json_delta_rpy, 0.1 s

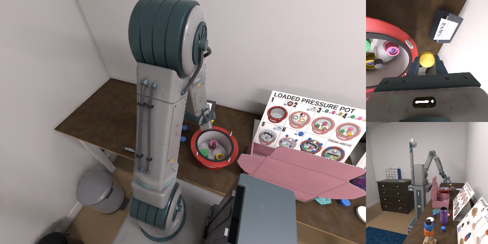R 25 -458 170, -13 -62 -77, 43 -74 52, 38. Base. Head -68 50. Camera -47 56 767, 24 -58 -78, -93 -37 -1

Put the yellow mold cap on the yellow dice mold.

{"arm": {"position": {"x": -19.1, "y": 19.0, "z": 1.8}, "rotation": {"roll": 5.0, "pitch": -4.1, "yaw": -7.0}, "grip": 0.26}}
